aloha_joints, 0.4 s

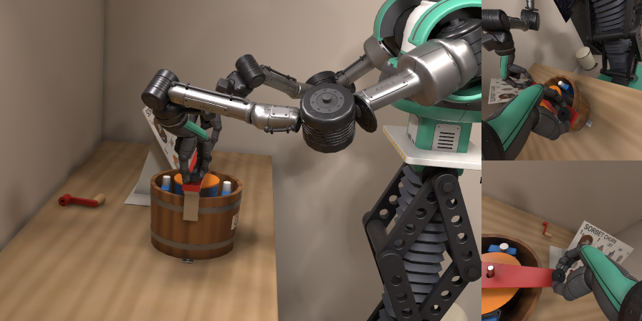R joints 38 27 -49 104 11 -97 71, 505 -122 212, 0 1 -100, 90 -44 0, 24, tips 16 27 124, 24 65 125, 6 66 125, -11 43 56, -22 42 51. L joints 59 23 -51 58 90 -96 -93, 507 123 209, 0 -1 -100, 49 87 -1, 25, tips 14 -28 124, 24 -68 125, 6 -67 125, -10 -42 56, -22 -42 51. Torso joints 443. Base. Camera 396 1422 645, 1 -96 -29, -100 -3 8
[1.031, 0.408, -0.897, 1.005, 1.579, -1.679, -1.620, 0.26, 0.014, -0.028, 0.124, 0.024, -0.068, 0.125, 0.006, -0.067, 0.125, -0.010, -0.042, 0.056, -0.022, -0.042, 0.051, 0.669, 0.470, -0.857, 1.814, 0.189, -1.694, 1.240, 0.25, 0.016, 0.027, 0.124, 0.024, 0.065, 0.125, 0.006, 0.066, 0.125, -0.011, 0.043, 0.056, -0.022, 0.042, 0.051, 0.443, 0.000, 0.000, 0.000]

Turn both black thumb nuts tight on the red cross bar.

[0.793, 0.646, -0.788, 1.496, 1.389, -1.247, -0.774, 0.32, 0.015, -0.024, 0.124, 0.024, -0.071, 0.125, 0.006, -0.069, 0.126, -0.010, -0.043, 0.056, -0.022, -0.042, 0.051, 0.667, 0.702, -0.821, 1.851, 0.663, -1.211, 0.496, 0.32, 0.016, 0.023, 0.124, 0.024, 0.068, 0.125, 0.006, 0.070, 0.125, -0.011, 0.043, 0.055, -0.021, 0.042, 0.051, 0.443, 0.000, 0.000, 0.000]
